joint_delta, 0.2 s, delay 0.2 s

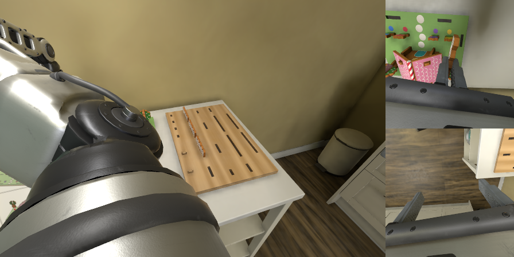R joints 115 5 -89 81 114 -97 77, 401 46 347, 0 0 -100, 0 100 0, 110. L joints 51 142 -104 81 132 -61 -6, -79 675 189, 0 0 -100, -94 33 0, 7. Torso joints 406. Base. Head 64 39. Camera 77 77 520, 34 70 -63, 90 -44 0

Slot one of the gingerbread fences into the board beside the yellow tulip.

L538485431465509529554493 B500500500
